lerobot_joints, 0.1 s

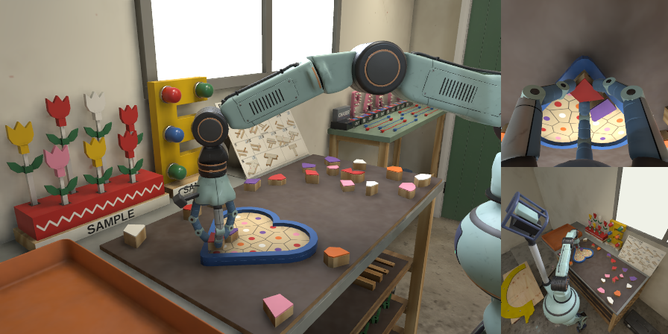R joints -43 62 49 -4 66 79, 494 464 65, 0 0 -100, 82 -57 0, 29, tips 0 -23 146, 19 11 146, -20 11 146. Torso joints 308. Base. Camera -68 1015 481, 61 -73 -31, -77 -64 -2
{"j1.pos": -42.6, "j2.pos": 61.9, "j3.pos": 48.5, "j4.pos": -4.0, "j5.pos": 65.7, "j6.pos": 78.9, "grip.pos": 21, "thumb_x.pos": 0.0, "thumb_y.pos": -22.8, "thumb_z.pos": 146.3, "index_x.pos": 19.5, "index_y.pos": 10.8, "index_z.pos": 146.5, "middle_x.pos": -20.0, "middle_y.pos": 11.3, "middle_z.pos": 146.4, "t1.pos": 307.9, "forward.pos": 0.0, "left.pos": 0.0, "turn_left.pos": 0.0}

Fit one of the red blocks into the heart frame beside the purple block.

{"j1.pos": -42.5, "j2.pos": 61.6, "j3.pos": 49.7, "j4.pos": -4.0, "j5.pos": 64.9, "j6.pos": 79.4, "grip.pos": 10, "thumb_x.pos": 0.0, "thumb_y.pos": -17.9, "thumb_z.pos": 144.4, "index_x.pos": 12.2, "index_y.pos": 7.6, "index_z.pos": 143.5, "middle_x.pos": -13.4, "middle_y.pos": 7.9, "middle_z.pos": 143.6, "t1.pos": 307.9, "forward.pos": 0.0, "left.pos": -0.1, "turn_left.pos": 0.0}
